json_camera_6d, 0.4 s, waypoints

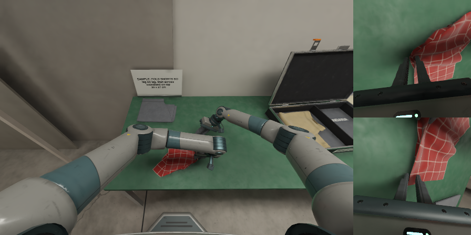R 135 130 925, -53 61 59, -85 -35 -40, 20. L 130 242 818, -20 46 86, -98 -14 -16, 20. Base. Head 0 49. Camera 807, 0 -66 -75
{"right": {"position": [0.135, 0.130, 0.925], "rotation": [0.034, 0.713, -0.701, -0.848, -0.351, -0.398], "gripper": 0.020}, "left": {"position": [0.130, 0.242, 0.818], "rotation": [-0.046, 0.877, -0.478, -0.978, -0.138, -0.158], "gripper": 0.020}, "base": [0.000, 0.000, 0.000], "head": [0.000, 0.849]}

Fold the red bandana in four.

{"right": {"position": [0.144, 0.118, 0.911], "rotation": [0.007, 0.706, -0.708, -0.861, -0.357, -0.364], "gripper": 0.024}, "left": {"position": [0.132, 0.233, 0.800], "rotation": [-0.070, 0.876, -0.477, -0.979, -0.152, -0.135], "gripper": 0.024}, "base": [0.000, 0.000, 0.000], "head": [0.000, 0.849]}
